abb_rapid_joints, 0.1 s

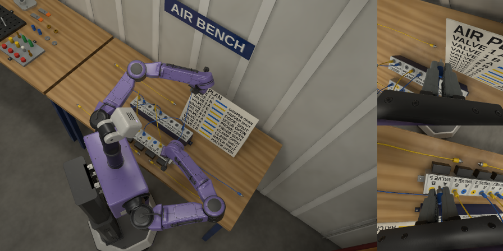R joints 98 25 79 125 -69 -76 70, 321 41 159, -1 27 -96, -77 61 17, 13. L joints 117 34 63 75 52 123 27, 594 298 292, 1 39 -92, 59 -75 -32, 13. Torso joints 822. Base. Camera 2 -492 1657, 30 38 -87, 89 -45 11
T_ROB_R: MoveAbsJ [97.8,25.3,79.0,124.7,-69.1,-76.1,69.8], vmax, fine, tool0;
T_ROB_R: g_MoveTo 12.7;
T_ROB_L: MoveAbsJ [117.3,34.0,63.5,75.1,52.1,123.3,26.9], vmax, fine, tool0;
T_ROB_L: g_MoveTo 12.7;
Set_torso [822.2];
Set_base [0.0,0.0,0.0];

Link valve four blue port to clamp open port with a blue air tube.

T_ROB_R: MoveAbsJ [95.6,23.2,79.0,127.5,-82.0,-70.9,76.6], vmax, fine, tool0;
T_ROB_R: g_MoveTo 0.0;
T_ROB_L: MoveAbsJ [114.4,42.6,64.1,76.7,58.1,123.1,20.3], vmax, fine, tool0;
T_ROB_L: g_MoveTo 0.0;
